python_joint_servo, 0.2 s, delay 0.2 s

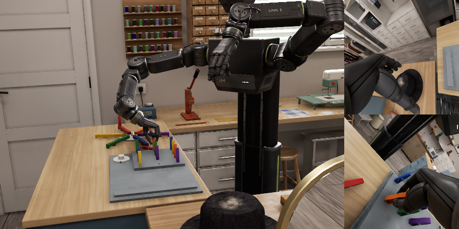R joints 75 57 -103 90 128 -74 -124, 406 -235 64, 2 21 -98, -75 65 12, 3, tips 13 27 104, 14 47 105, 6 37 61, -8 34 55, -18 33 49. L joints 134 47 -117 107 88 -68 60, 538 184 395, 0 0 -100, -100 0 0, 81, tips 13 10 103, 18 -89 104, 3 -90 105, -11 -90 102, -24 -88 86. Torso joints 873. Base. Camera 1495 783 557, -74 -62 -24, -63 77 -4
right.servo_j([1.309, 1.003, -1.796, 1.576, 2.237, -1.285, -2.160])
right.gripper.move(0.003)
right.move_thumb(0.013, 0.027, 0.104)
right.move_index(0.014, 0.047, 0.105)
right.move_middle(0.006, 0.037, 0.061)
right.move_ring(-0.008, 0.034, 0.055)
right.move_little(-0.018, 0.033, 0.049)
left.servo_j([2.344, 0.814, -2.036, 1.874, 1.542, -1.189, 1.045])
left.gripper.move(0.081)
left.move_thumb(0.013, 0.010, 0.103)
left.move_index(0.018, -0.089, 0.104)
left.move_middle(0.003, -0.090, 0.105)
left.move_ring(-0.011, -0.090, 0.102)
left.move_little(-0.024, -0.088, 0.086)
torso.move(0.873)
base.move(0.000, 0.000, 0.000)

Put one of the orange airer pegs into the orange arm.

right.servo_j([1.394, 1.155, -1.809, 1.717, 2.250, -1.284, -2.107])
right.gripper.move(0.000)
right.move_thumb(0.014, 0.039, 0.100)
right.move_index(0.015, 0.037, 0.101)
right.move_middle(0.006, 0.037, 0.057)
right.move_ring(-0.008, 0.034, 0.051)
right.move_little(-0.017, 0.033, 0.047)
left.servo_j([2.344, 0.815, -2.036, 1.877, 1.541, -1.189, 1.048])
